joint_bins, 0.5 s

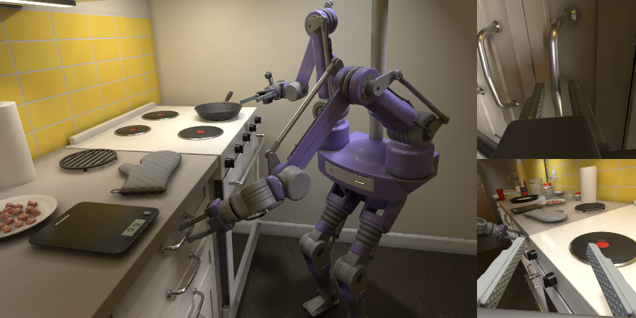R joints 84 5 151 94 101 101, 210 -387 269, 95 30 -7, 28 -94 -21, 80. L joints 0 52 125 52 48 21, 711 33 32, 59 -59 -55, 39 -39 84, 30. Torso joints 276. Camera 973 747 538, -49 -79 -36, -85 53 -4

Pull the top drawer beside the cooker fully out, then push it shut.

128 128 128 128 128 128 255 128 128 128 128 128 128 0 128
